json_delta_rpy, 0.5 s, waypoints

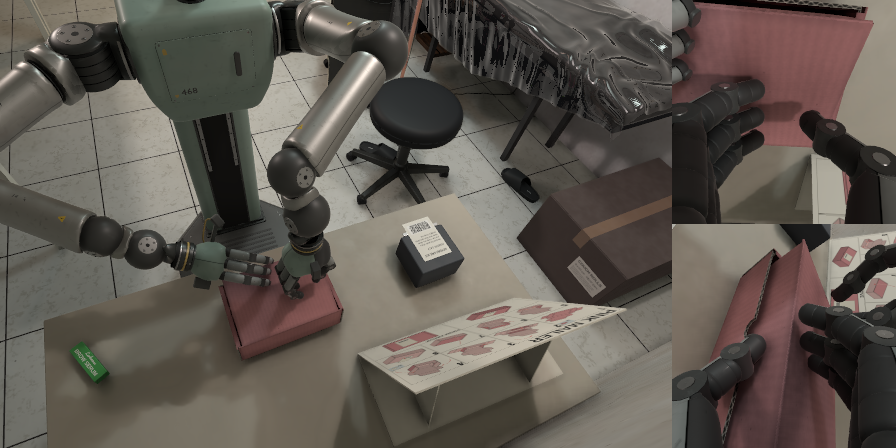R 531 -22 107, 27 86 -43, 62 18 76, 26, tips 0 -24 144, 23 20 146, 0 20 146, -23 26 147. L 598 57 126, 1 1 -100, -1 100 1, 27, tips 0 21 144, 23 -23 146, 0 -23 146, -23 -23 146. Base. Camera 970 -94 898, -51 28 -81, 39 92 7

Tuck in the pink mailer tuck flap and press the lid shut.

{"right": {"position": {"x": -14.6, "y": -10.4, "z": 13.7}, "rotation": {"roll": 0.3, "pitch": -0.2, "yaw": 0.5}, "grip": 0.26, "thumb": {"thumb_x": 0.0, "thumb_y": -3.6, "thumb_z": 0.1}, "index": {"index_x": 0.0, "index_y": 5.1, "index_z": 0.0}, "middle": {"middle_x": 0.0, "middle_y": 4.2, "middle_z": 0.0}, "ring": {"ring_x": 0.0, "ring_y": 3.2, "ring_z": -0.1}}, "left": {"position": {"x": -2.5, "y": -0.2, "z": -6.1}, "rotation": {"roll": 0.0, "pitch": 0.1, "yaw": -0.1}, "grip": 0.00, "thumb": {"thumb_x": 0.0, "thumb_y": -15.9, "thumb_z": -5.0}, "index": {"index_x": 0.0, "index_y": 9.5, "index_z": -2.3}, "middle": {"middle_x": 0.0, "middle_y": 9.4, "middle_z": -1.8}, "ring": {"ring_x": 0.0, "ring_y": 10.2, "ring_z": -1.9}}, "base": {"forward": 0.2, "left": -0.1, "turn_left": 0.0}}
